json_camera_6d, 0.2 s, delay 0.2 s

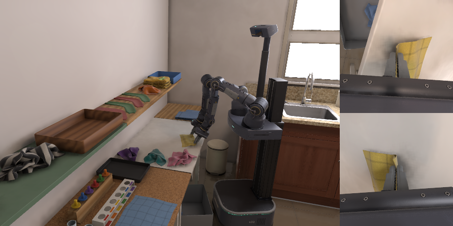R 199 182 2229, -48 84 26, 88 43 22, 3. L 212 243 2056, -48 84 26, -88 -43 -22, 3. Base. Camera 1670, 1 -94 -33
{"right": {"position": [0.199, 0.182, 2.229], "rotation": [-0.070, -0.331, 0.941, 0.876, 0.432, 0.217], "gripper": 0.003}, "left": {"position": [0.212, 0.243, 2.056], "rotation": [0.068, 0.332, -0.941, -0.876, -0.431, -0.215], "gripper": 0.003}, "base": [0.000, 0.000, 0.000]}

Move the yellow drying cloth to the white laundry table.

{"right": {"position": [0.204, 0.185, 2.231], "rotation": [-0.071, -0.331, 0.941, 0.877, 0.429, 0.217], "gripper": 0.005}, "left": {"position": [0.217, 0.245, 2.058], "rotation": [0.068, 0.332, -0.941, -0.877, -0.429, -0.215], "gripper": 0.006}, "base": [0.000, 0.000, 0.000]}
